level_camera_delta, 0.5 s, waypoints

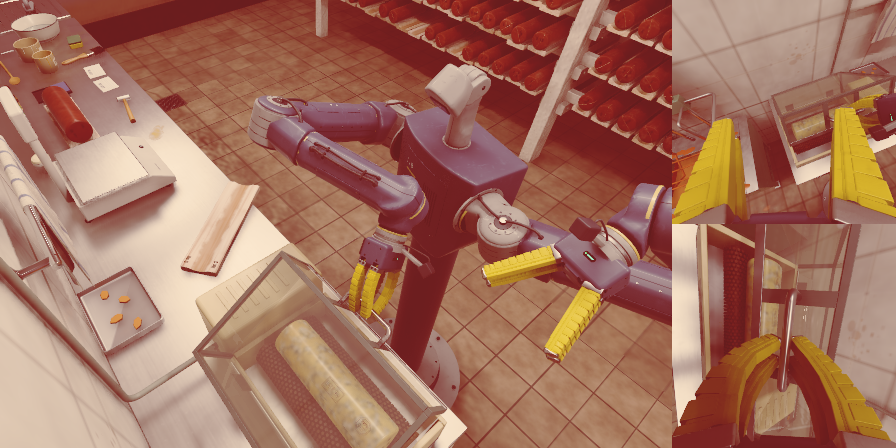R 59 783 465, -31 74 -59, -60 -63 -49, 8. L 260 562 328, -79 50 -36, -40 3 92, 110. Camera 1102, 0 74 67, 100 0 0

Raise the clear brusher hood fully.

R420422436490500513492 L500500500
